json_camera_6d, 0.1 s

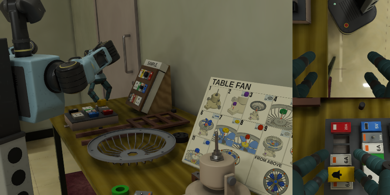R -217 2 1671, 24 95 -21, -91 15 -38, 36, tips 19 -26 131, 19 26 131, -19 28 131, -19 -28 131. L -542 -32 1707, 17 99 -1, -91 15 -38, 78, tips 19 47 131, 19 -47 131, -19 -47 131, -19 47 131. Base. Camera 481, -6 -97 -23
{"right": {"position": [-0.217, 0.002, 1.671], "rotation": [0.326, -0.289, -0.900, -0.913, 0.149, -0.379], "gripper": 0.036, "thumb": [0.019, -0.026, 0.131], "index": [0.019, 0.026, 0.131], "middle": [-0.019, 0.028, 0.131], "ring": [-0.019, -0.028, 0.131]}, "left": {"position": [-0.542, -0.032, 1.707], "rotation": [0.377, -0.073, -0.923, -0.911, 0.150, -0.384], "gripper": 0.078, "thumb": [0.019, 0.047, 0.131], "index": [0.019, -0.047, 0.131], "middle": [-0.019, -0.047, 0.131], "ring": [-0.019, 0.047, 0.131]}, "base": [0.000, 0.000, 0.000]}

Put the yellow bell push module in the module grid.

{"right": {"position": [-0.217, 0.014, 1.673], "rotation": [0.331, -0.280, -0.901, -0.914, 0.143, -0.380], "gripper": 0.036, "thumb": [0.019, -0.026, 0.131], "index": [0.019, 0.027, 0.131], "middle": [-0.019, 0.007, 0.125], "ring": [-0.019, -0.007, 0.125]}, "left": {"position": [-0.542, -0.032, 1.707], "rotation": [0.378, -0.071, -0.923, -0.911, 0.150, -0.384], "gripper": 0.078, "thumb": [0.019, 0.047, 0.131], "index": [0.019, -0.047, 0.131], "middle": [-0.019, -0.047, 0.131], "ring": [-0.019, 0.046, 0.131]}, "base": [0.000, 0.000, 0.000]}
